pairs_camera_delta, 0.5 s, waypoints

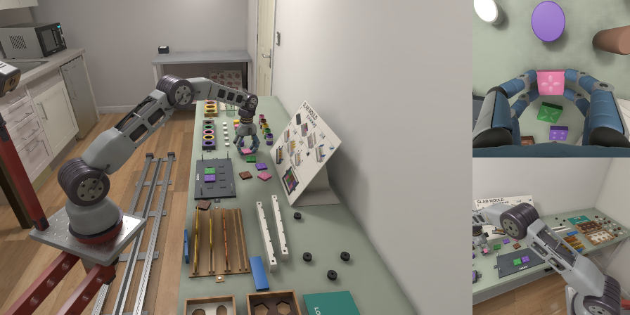R 51 -37 1439, 1 87 50, 95 -17 27, 41, tips 18 -29 146, 18 28 146, -18 28 146, -18 -29 146. Base. Camera 708, -1 -86 -50

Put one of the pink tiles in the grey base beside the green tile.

position x=-27 y=-58 z=-60 rotation rx=+0.1 ry=+2.2 rz=+1.2 grip=-16 thumb thumb_x=+0 thumb_y=+13 thumb_z=-4 index index_x=+0 index_y=-19 index_z=-6 middle middle_x=+0 middle_y=-19 middle_z=-6 ring ring_x=+0 ring_y=+19 ring_z=-6 | base forward=+0 left=+0 turn_left=+0.0
